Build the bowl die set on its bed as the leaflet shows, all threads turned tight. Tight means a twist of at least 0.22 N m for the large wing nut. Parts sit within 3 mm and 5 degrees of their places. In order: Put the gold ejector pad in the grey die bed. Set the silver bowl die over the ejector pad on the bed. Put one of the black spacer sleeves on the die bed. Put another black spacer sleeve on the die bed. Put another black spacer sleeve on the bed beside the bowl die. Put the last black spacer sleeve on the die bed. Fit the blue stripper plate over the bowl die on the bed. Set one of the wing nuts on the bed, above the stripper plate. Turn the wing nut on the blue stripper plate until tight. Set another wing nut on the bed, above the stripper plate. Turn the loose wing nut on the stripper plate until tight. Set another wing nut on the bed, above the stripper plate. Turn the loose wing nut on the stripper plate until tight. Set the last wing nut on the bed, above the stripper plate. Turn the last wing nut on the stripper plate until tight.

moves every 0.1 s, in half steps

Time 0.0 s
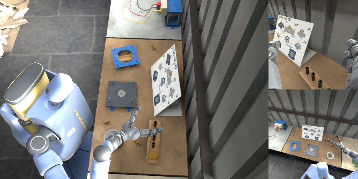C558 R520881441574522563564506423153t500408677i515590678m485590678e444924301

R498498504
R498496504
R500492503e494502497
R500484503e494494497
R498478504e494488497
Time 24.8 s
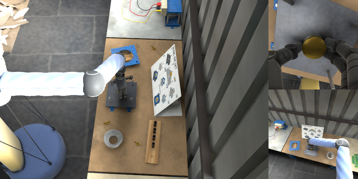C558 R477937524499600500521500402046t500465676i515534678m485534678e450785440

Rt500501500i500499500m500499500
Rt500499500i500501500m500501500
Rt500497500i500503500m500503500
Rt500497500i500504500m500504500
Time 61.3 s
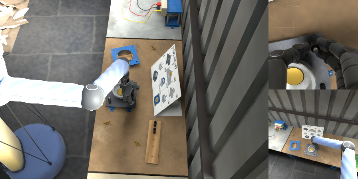C558 R494932505517598491470496405014t500481676i515518678m485518677e449791425

Rt500491500i500509500m500509500
Rm500507501
Rt500496500i500503500
hold
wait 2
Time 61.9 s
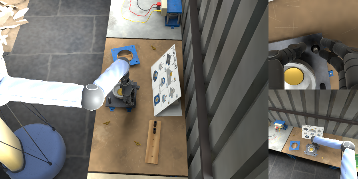C558 R494932505517598491470496405031t500473676i515526678m485525678e449791425

R497480500
R499460499499502499500
R509442486499506499500
R521438469500514500500
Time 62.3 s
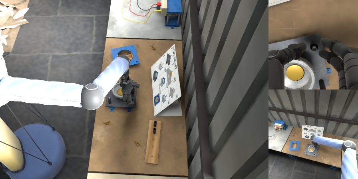C558 R495926504518598490468496405031t500472676i515526678m485525678e449787423

R543454443501526499500
R557478421500536497500
R566490407500540497500
R568494409500540497500
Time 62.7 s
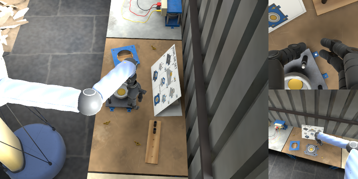C558 R507919488516598487446497416031t500472676i515526678m485525678e448786414

R568494409499540496500e496508482
R566492407499542496500
R563492410499542496500
R565496408499540496500
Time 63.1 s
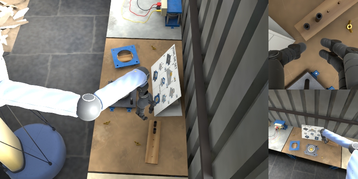C558 R522919468513598482423499436031t500472676i515526678m485525678e447787409

R557504421499534496500
R546512435499528496500
R525522465497516497500
R507526487497508497500
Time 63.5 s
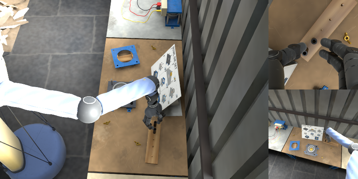C558 R532922454510597479411499453031t500472676i515526678m485525678e447792410

R499516501
hold
hold
hold
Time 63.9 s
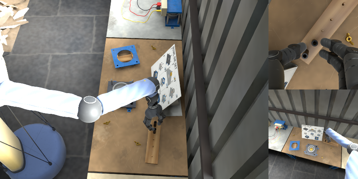C558 R533925454511597478411500455031t500472676i515526678m485525678e447793410

R499514496
R500530494
R500538494
R500534497
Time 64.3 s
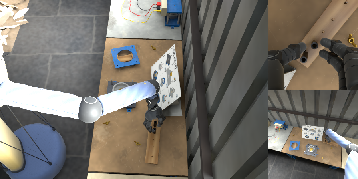C558 R533930453511597478411500454031t500472676i515526678m485525678e447797412

R497532497
R496526498
R496514501
hold
